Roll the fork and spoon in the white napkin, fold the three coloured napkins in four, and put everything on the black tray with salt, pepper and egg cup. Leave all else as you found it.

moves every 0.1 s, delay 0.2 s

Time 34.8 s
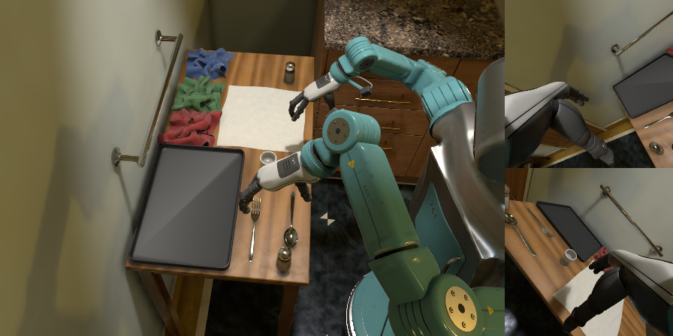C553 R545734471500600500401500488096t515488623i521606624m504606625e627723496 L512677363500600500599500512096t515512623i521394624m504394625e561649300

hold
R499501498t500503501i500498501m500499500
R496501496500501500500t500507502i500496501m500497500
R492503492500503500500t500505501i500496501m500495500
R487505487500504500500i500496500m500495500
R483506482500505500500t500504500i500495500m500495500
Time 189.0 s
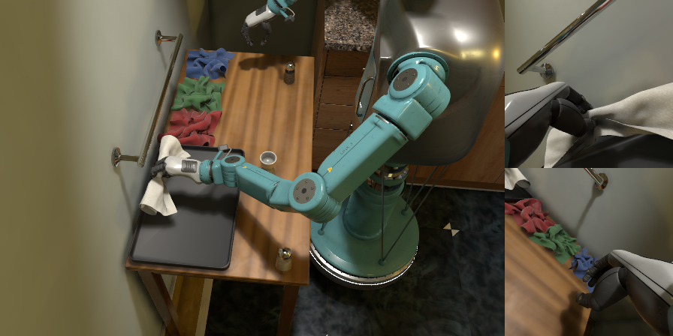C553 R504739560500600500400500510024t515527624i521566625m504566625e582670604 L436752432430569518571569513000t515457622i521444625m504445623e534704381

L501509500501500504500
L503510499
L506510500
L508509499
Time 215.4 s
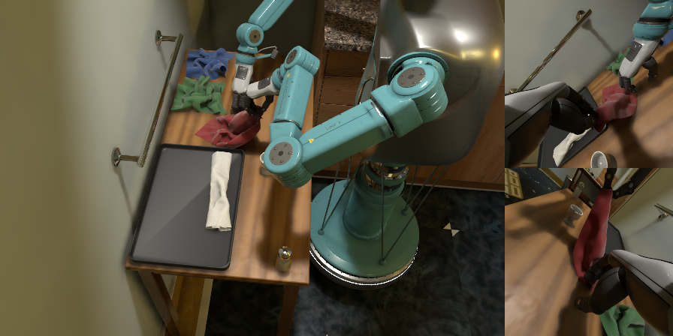C553 R493764512500600500465500406038t515520624i521574625m504574625e548683575 L506732473500600499600500490000t515455623i521443625m504446624e521696399

hold
hold
hold
hold
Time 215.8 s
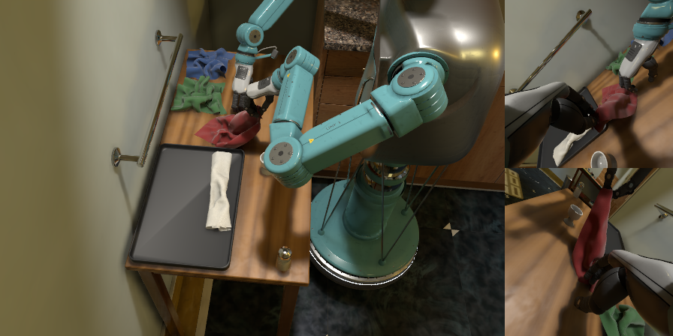C553 R493764512500600500465500406038t515520624i521574625m504574625e548683575 L506732473500600499600500490000t515455623i521443625m504446624e521696399

hold
hold
hold
hold
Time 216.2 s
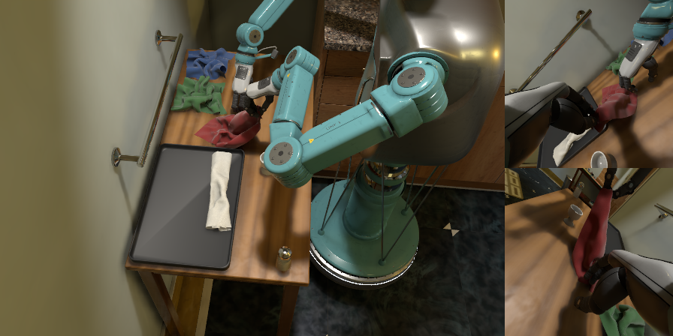C553 R493764512500600500465500406038t515520624i521574625m504574625e548683575 L506732473500600499600500490000t515455623i521443625m504446624e521696399

hold
hold
hold
hold
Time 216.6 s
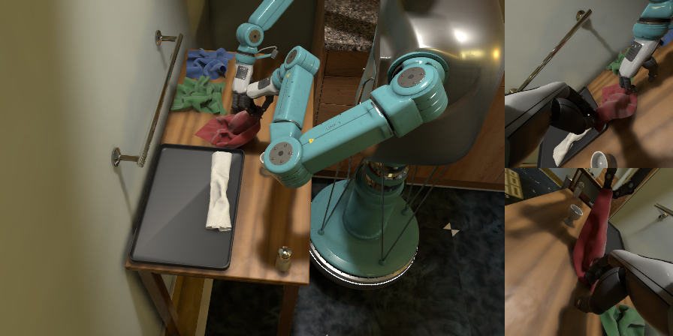C553 R493764512500600500465500406038t515520624i521574625m504574625e548683575 L506732473500600499600500490000t515455623i521443625m504446624e521696399

hold
hold
hold
L500497500
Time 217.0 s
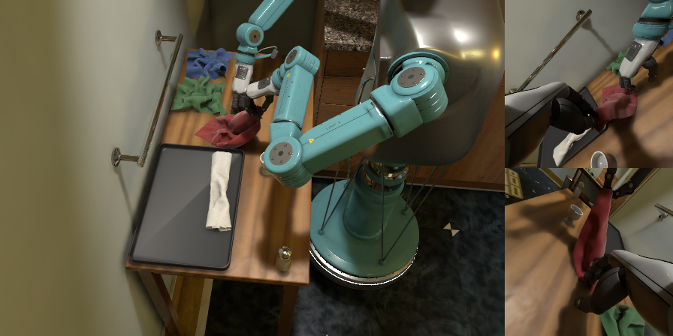C553 R493764512500600500465500406038t515520624i521574625m504574625e548683575 L506732473500600499600500490000t515455623i521443625m504446624e521696399

L500494501
L500488503
L499483504
L499478504
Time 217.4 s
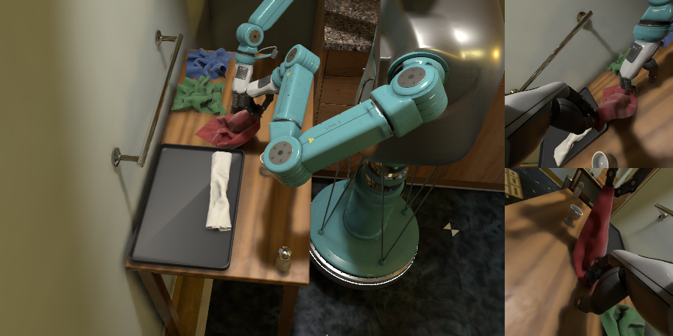C553 R493764512500600500465500406038t515520624i521574625m504574625e548683575 L506731473500600499600500490000t515455623i521443625m504446624e520695399

L499475504e490482507
L498474505e487474506
L498474505e487471506
L498474505e488471506
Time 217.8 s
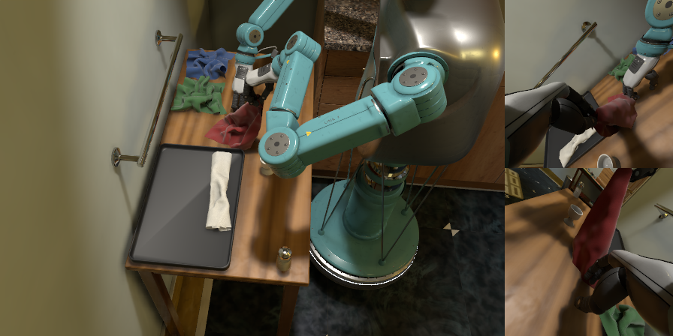C553 R493764512500600500465500406038t515520624i521574625m504574625e548683575 L505721475500600499600500490000t515455623i521443625m504446624e518691402

L499473505501500500500e490471506
L499473505e491470505
L499474505e493470505
L498477504e495470505
